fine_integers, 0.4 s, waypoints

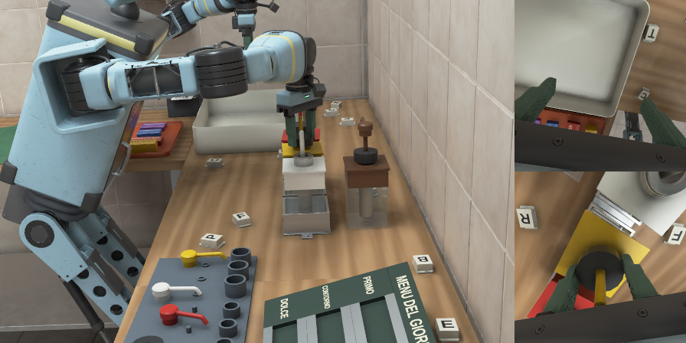R 519 -122 174, 0 0 -100, -71 -70 0, 54. L 383 404 291, 0 0 -100, -2 -100 0, 110. Base. Camera 481 -1792 684, -4 94 -33, 100 2 -6
51919,-12195,17397,-28949,12146,-38,5381,38319,40429,29129,31389,-243,-54,10982,0,0,0

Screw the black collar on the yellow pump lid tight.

51914,-12195,17407,-21021,23337,-50,4799,38302,40396,29115,31332,-236,44,10982,-51,-18,-1
